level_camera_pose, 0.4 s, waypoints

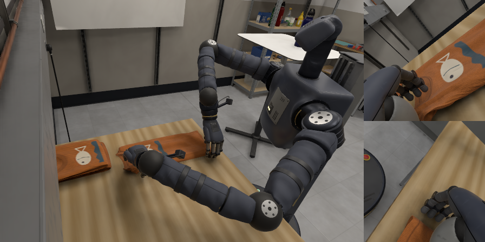R 186 608 729, -10 98 19, 45 21 -87, 56, tips 15 11 124, 20 82 125, 4 81 126, -13 81 121, -28 83 110. L -89 605 589, -12 96 24, 44 26 -86, 55, tips 15 -11 125, 21 -82 125, 4 -81 125, -13 -81 121, -28 -83 110. Base. Camera 637, 6 55 83, 99 -11 0
R546652432490598519545521413056t500500500i500500500m500500500r500500500l500500500 L478651397488596524544526414055t500500500i500500500m500500500r500500500l500500500 B500500500

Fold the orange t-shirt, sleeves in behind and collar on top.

R547652430493599515545516412055t500501500m500501500l501501500 L479651395491598518544520413055i500501500m500499500l500499500
